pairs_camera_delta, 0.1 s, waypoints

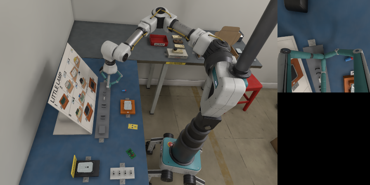R -184 -35 1166, -11 66 74, 81 49 -31, 2, tips 0 -6 167, 7 3 168, -7 3 167. Base. Camera 864, 12 -66 -74

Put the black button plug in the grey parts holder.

position x=-1 y=+7 z=+7 rotation rx=-0.1 ry=+0.3 rz=+0.3 grip=-2 thumb thumb_x=+0 thumb_y=+0 thumb_z=+0 index index_x=-2 index_y=-1 index_z=-1 middle middle_x=+2 middle_y=+0 middle_z=-1 | base forward=+0 left=+0 turn_left=+0.0
